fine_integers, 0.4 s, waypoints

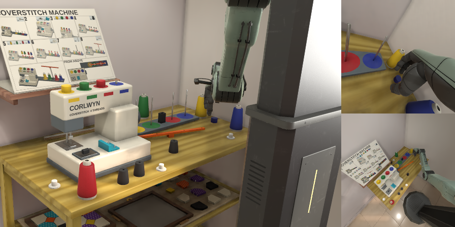R 655 -472 79, 11 -8 -99, 77 -62 13, 47, tips 19 23 148, 31 89 150, 8 89 150, -13 48 80. Base. Camera -598 759 615, 74 -60 -31, -61 -79 6
65491,-47223,7852,27298,13031,993,4693,1943,2299,14827,3069,8880,14975,788,8924,14960,-1334,4822,7976,0,0,0

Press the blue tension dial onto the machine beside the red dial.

66508,-52286,5791,27551,12145,935,4686,1946,2277,14828,3067,8883,14973,782,8880,14953,-1334,4812,7915,-18,0,-1
